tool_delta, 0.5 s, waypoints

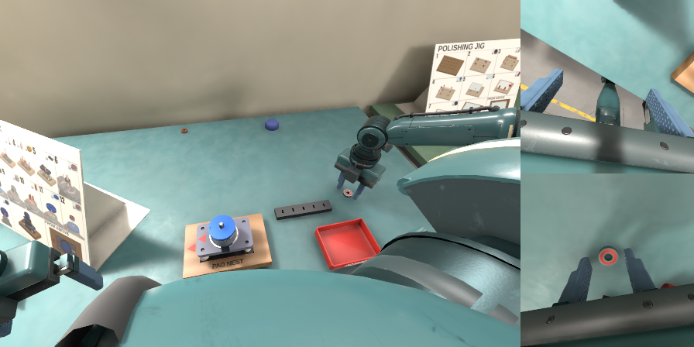R 262 505 389, 2 100 -1, 69 -2 -72, 44. L -318 373 71, 0 100 -1, 87 0 50, 110. Base. Head -30 48. Camera 527, 0 74 67, 100 0 0

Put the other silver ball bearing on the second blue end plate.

R500501504500500500460 L500500500500501500500 B500500500
